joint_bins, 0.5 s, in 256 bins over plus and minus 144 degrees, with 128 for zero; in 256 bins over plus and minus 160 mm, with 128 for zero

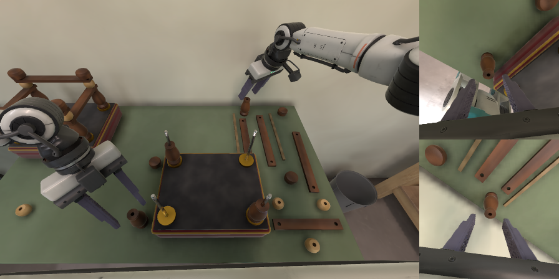R joints 91 19 -108 43 -72 57 -9, 711 -172 110, 32 20 -93, -52 85 0, 60. L joints 94 66 -107 130 -75 72 -75, 270 190 110, -26 -27 -92, 72 -69 0, 60. Torso joints 377. Base. Camera 145 -2 539, 62 -2 -79, -3 -100 0

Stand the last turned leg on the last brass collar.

126 127 128 126 128 126 127 119 125 127 127 127 125 126 127 119 128 128 128 128
